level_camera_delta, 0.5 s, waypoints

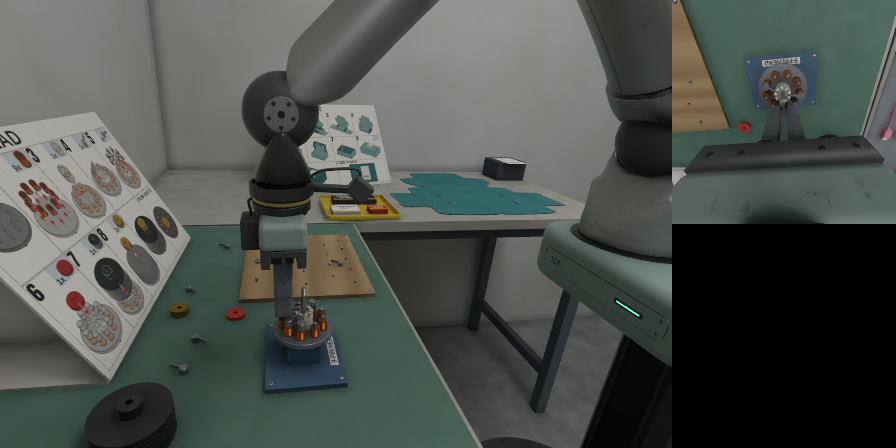R -54 252 393, 0 100 0, 16 0 -99, 9. Base. Camera 1133, 1 35 94, 100 -4 0

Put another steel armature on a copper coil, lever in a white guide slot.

R499501500500500500515 B500500500
